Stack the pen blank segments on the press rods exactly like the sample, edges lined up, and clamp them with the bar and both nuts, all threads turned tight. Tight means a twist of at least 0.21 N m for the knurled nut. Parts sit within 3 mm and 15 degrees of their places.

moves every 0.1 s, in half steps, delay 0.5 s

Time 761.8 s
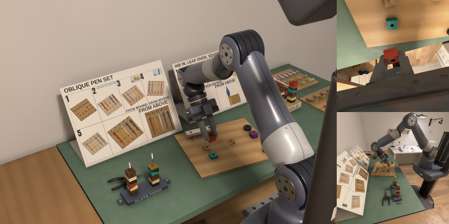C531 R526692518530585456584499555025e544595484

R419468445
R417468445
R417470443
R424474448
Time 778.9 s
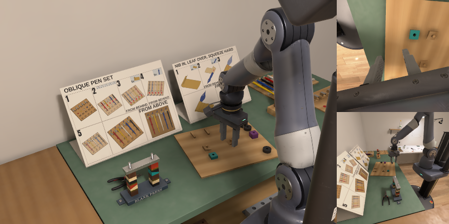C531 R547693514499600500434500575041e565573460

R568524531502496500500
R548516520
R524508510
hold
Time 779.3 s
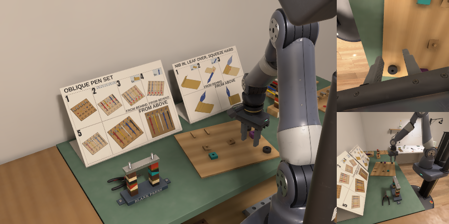C531 R564699522500600500432500574041e571575467

R500498500
hold
hold
hold
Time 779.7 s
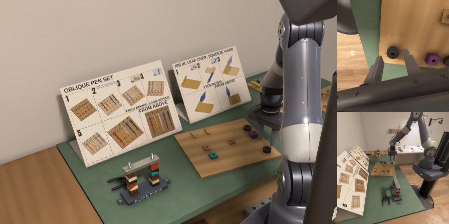C531 R579704528500600500430500572041e578580474

R498500498
hold
hold
hold
R500514500
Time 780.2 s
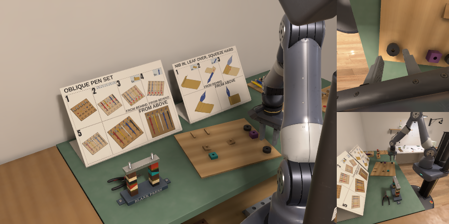C531 R580704529500600500430500572041e578580474

R500528502
R500536502
R502538500
R502532500
R500520498
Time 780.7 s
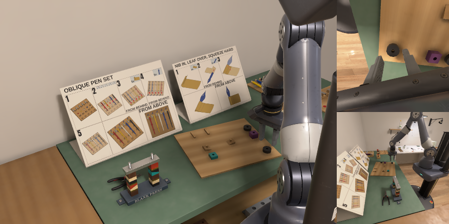C531 R580705529500600500430500572041e578580474

R500508500
hold
hold
R500498498500500500460
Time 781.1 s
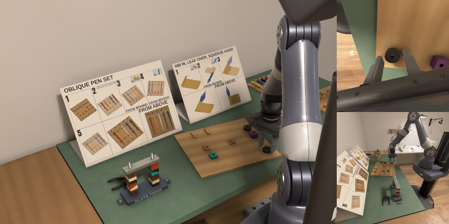C531 R580714529500600500430500572041e578585481

hold
hold
hold
hold
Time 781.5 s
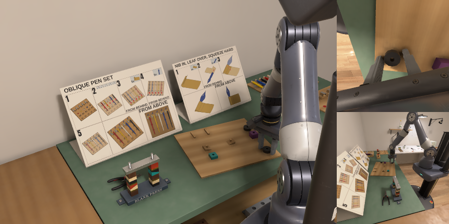C531 R580715529500600500430500572041e578585482

hold
R500478498
R495458497500498500500
R471450485500488500500
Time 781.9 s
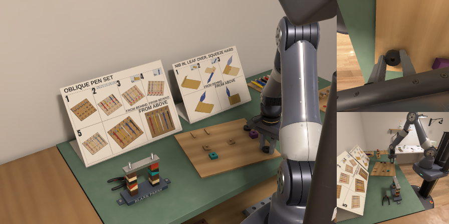C531 R580715529500600500430500572029e578585481

R442452471500476500500
R425458464500468500500
R416468460498464500500
R414474458498464500500
R414476458500462502500
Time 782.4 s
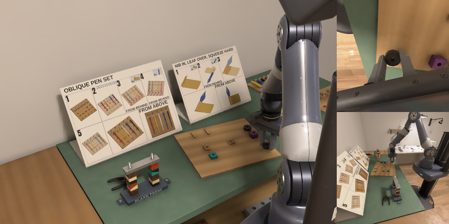C531 R578708528500600500428500569029e576581476

R414474458500462502500
R412474459498464500500
R412474461498464500500
R412474461500462502500
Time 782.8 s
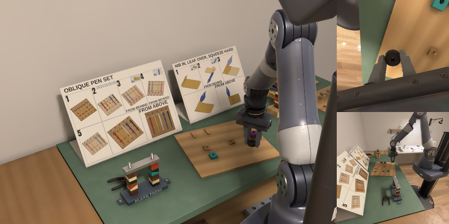C531 R559700519501600500412501548029e568575466

R414474460500462502500
R412474459498462500500
R412474461498464500500
R412474461498464502500
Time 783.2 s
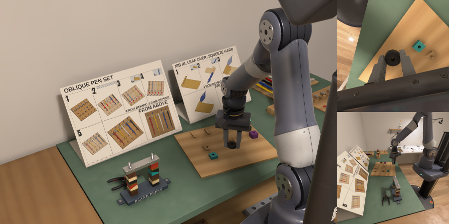C531 R542695511501600500403501525029e563573459

R412474461498462502500
R412474461500462502500
R414474460500464500500
R414474458498464500500
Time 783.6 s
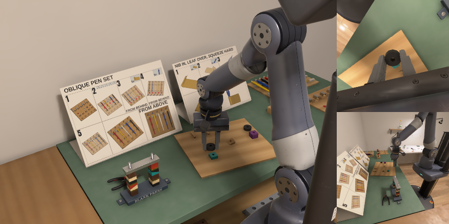C531 R523689502501600500400501496029e557571452

R412474461498462502500
R412474462500464502500
R414474460500464500500
R414474460498464500500
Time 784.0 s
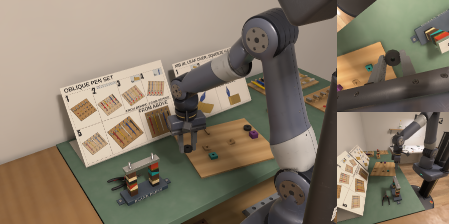C531 R503684493501600501405501468029e552571448

R416474462498464502500
R423478465500466502500
R449500474500478500500
R476520488498490500500
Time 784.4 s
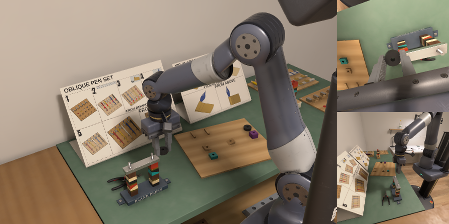C531 R484678484501600501418501443029e544572445

R491516495498496502500
hold
hold
hold
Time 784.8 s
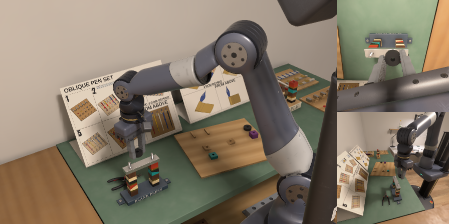C531 R465674475501600500436501423029e534577443

hold
hold
R504500501
R506498501
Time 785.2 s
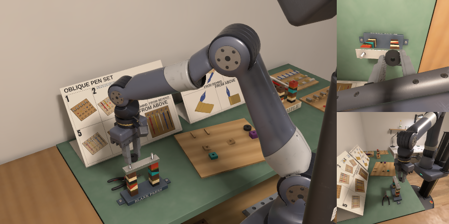C531 R464676474500600500438500422029e532578443

R504498501
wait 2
R495500507
R486502513
R484506513
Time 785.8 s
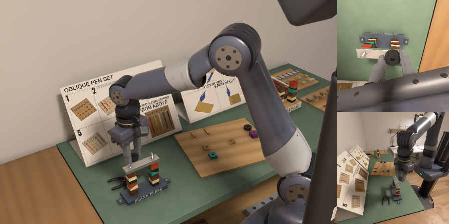C531 R464676475500600500438500422029e533577443

R486510511
R493512507
R500512502
R502506500
hold
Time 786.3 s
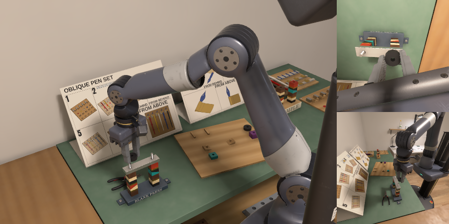C531 R462677476500600500438500422029e531579444

hold
R502500500
R502504502
R502508502
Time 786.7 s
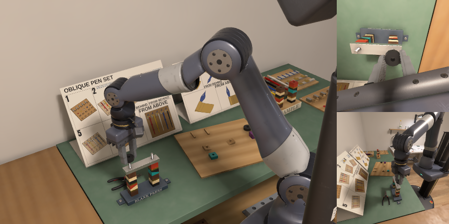C531 R460680478500600500438500422029e528581446

R504510499
R504514499
R502514500
R502512500
R502510500
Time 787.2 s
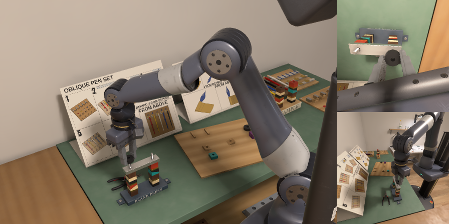C531 R460681478500600500438500422029e528581446

hold
hold
R502502500500548500500
R502502500500598500500
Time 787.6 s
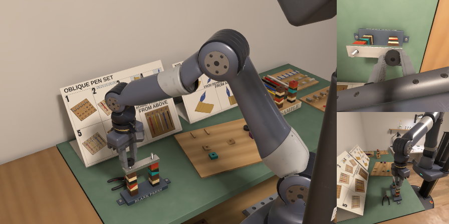C531 R460684478500600500438500422029e527582447

R502502500500618500500
R502502500500620500500
R502502500502620500500
R502502500502618500500
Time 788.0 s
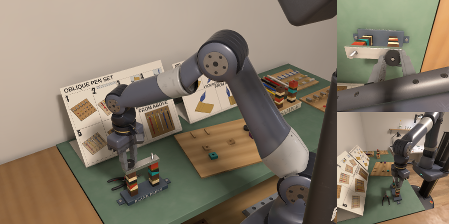C531 R460685478500600500434500424029e526582447

R502502500500620500500
R500502500500618502500
R500502500500618502500
R500502500500618502500
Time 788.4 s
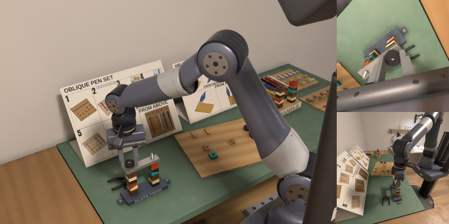C531 R460685478500600500400500502029e526582447

R500502500500618500500
R500502500500620500500
R500502500502618502500
R500502500502618502500
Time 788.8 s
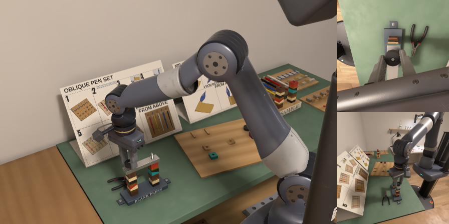C531 R460685478500600500431500572029e526582447

R500502500500620500500
R500502500500620500500
R500502502500618502500
R500502502502620502500
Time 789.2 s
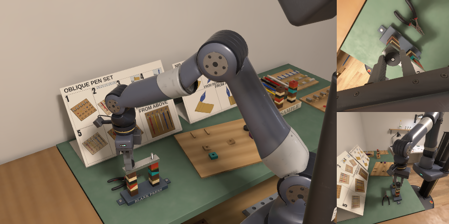C531 R460685478501600500514500599029e526582447

R500502502500620500500
R502502500500618500500
R502502500500618502500
R502502500502620502500
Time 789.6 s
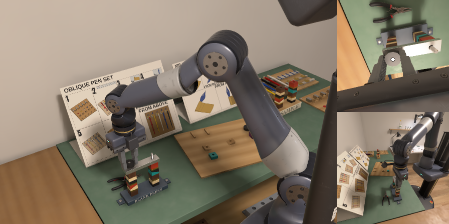C531 R460685478500600500591500542029e526582447

R502502500500618500500
R502502500500618500500
R502502500500620500500
R502502500500610500500
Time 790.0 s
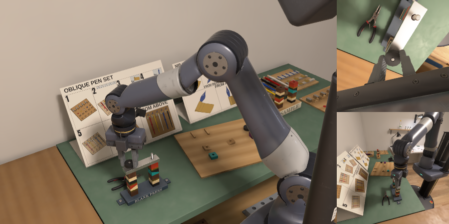C531 R460685478500600500594500465029e526582447

R502502500500570500500
hold
hold
R502502500500502500500
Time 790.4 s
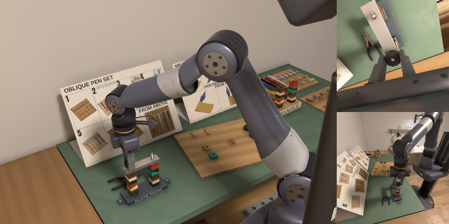C531 R460685478500600500531500405029e526582447

hold
hold
R502502500500500500510
R502502500500500500509
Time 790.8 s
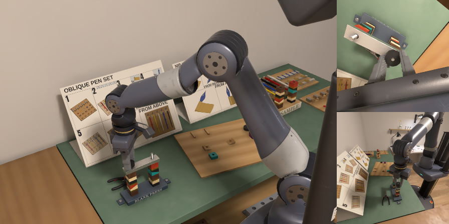C531 R460685478500600500479500402029e526582447

hold
hold
R502498500502492500500
R502498500500450500500
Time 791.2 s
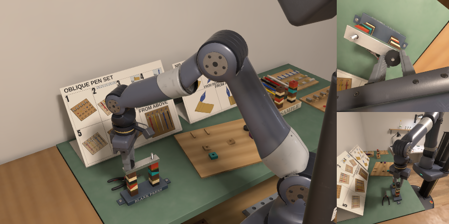C531 R460685478500600500479500402030e526582447

R502498500500406500500
R502500502500388500500
R502500502498384500500
R502498502498384500500
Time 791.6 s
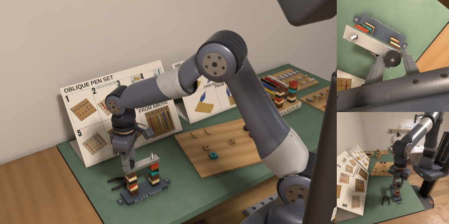C531 R460686478500600500479500402038e526582447

R502498500500382500500
R502498500500384500500
R502498500500382500500
R504498499498382500500
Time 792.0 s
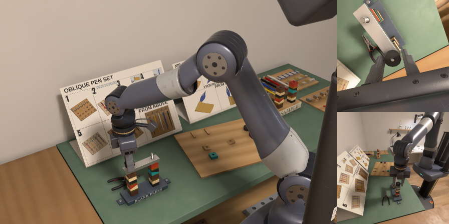C531 R460686478501600500547500412038e526582447

R504498499498382500500
R502498502500384500500
R502500500500384500500
R502500500500384500500
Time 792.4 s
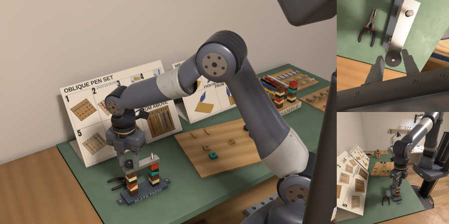C531 R460686478500600500596500471038e526582447

R502498500500382500500
R502498500500382500500
R502498500500382500500
R502498500500384500500
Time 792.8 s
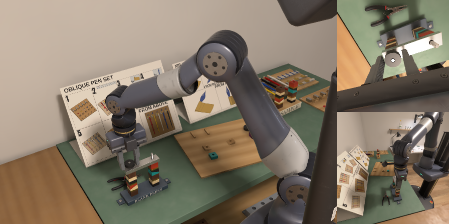C531 R460686478500600500576500565038e526582447

R502498500500382500500
R502498500500382500500
R502500500500382500500
R504500501500382500500
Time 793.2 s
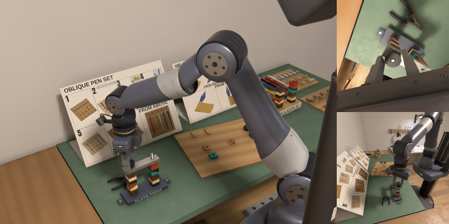C531 R460686478500600500507500600038e526582447

R504498501500384500500
R502498500500382500500
R502498500500384500500
R502498500500384500500
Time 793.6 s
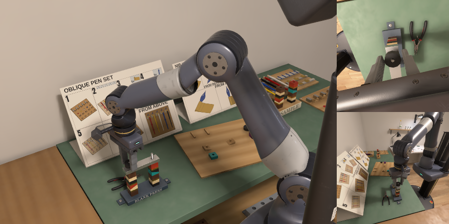C531 R460686478500600500419500559038e526582447

R502498500500392500462
R502498500500432500500
hold
hold
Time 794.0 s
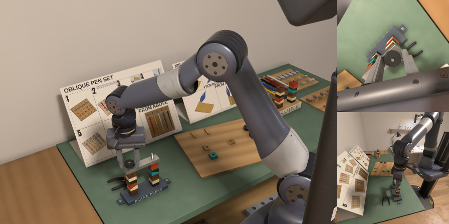C531 R460686478500600500403500474038e526582447

R502498500500508500500
R502498500500550500500
R502498500500594500500
R502498500500614500500
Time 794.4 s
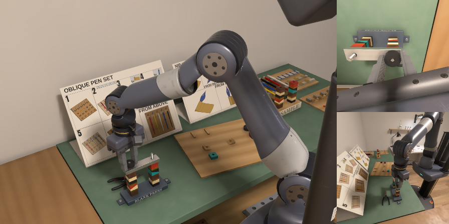C531 R460686478500600500437500423031e526582447

R502498500500618502500
R502498500502616500500
R502498500500616500500
R502498500500618502500
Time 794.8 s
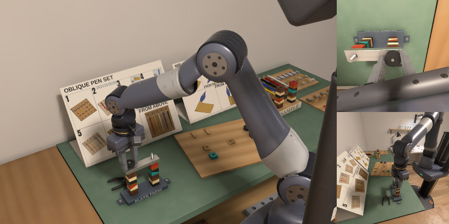C531 R460686478500600500426500433030e526582447

R502498500500618500500
R500498500500616500500
R500498500502618502500
R500498500502618502500
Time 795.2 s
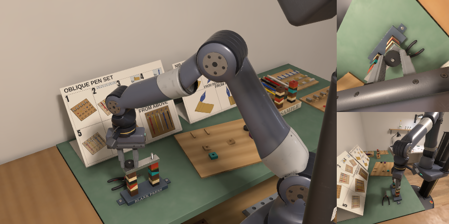C531 R460686478500600500403500525030e526582447

R500498500500618502500
R500498500500616502500
R500498500500618502500
R500498500502620502500
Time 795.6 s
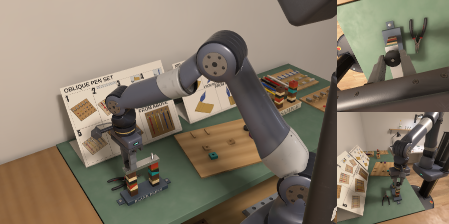C531 R460686478500600500459500591030e526582447

R500498500502618500500
R500498500500616500500
R500498500502618502500
R500498502502618502500
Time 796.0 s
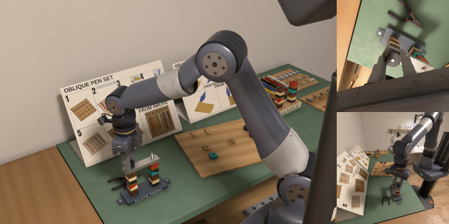C531 R460686478500600500546500589030e526582447

R502498500500618502500
R502498500500618500500
R502498500500618500500
R502498500502616502500
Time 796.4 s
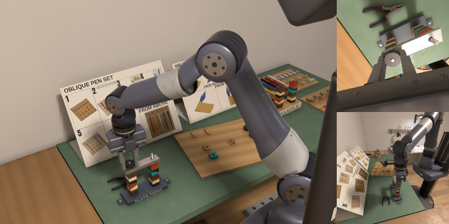C531 R460686478501600500598500519030e526582447

R502498500502618502500
R502498500500616502500
R502498500500608502500
R502498500500568500500
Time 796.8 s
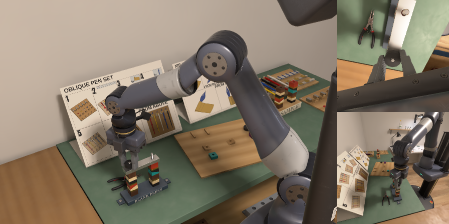C531 R460686478500600500576499435030e526582447

R502498500500524500500
hold
hold
R502498500500500500510
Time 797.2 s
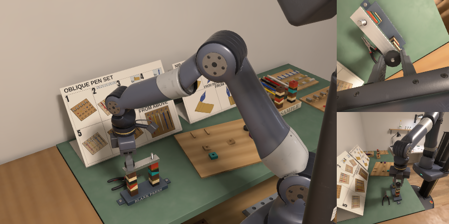C531 R460686478500600500509500400030e526582447

R502498500500500500507
hold
hold
R502500500500492500500
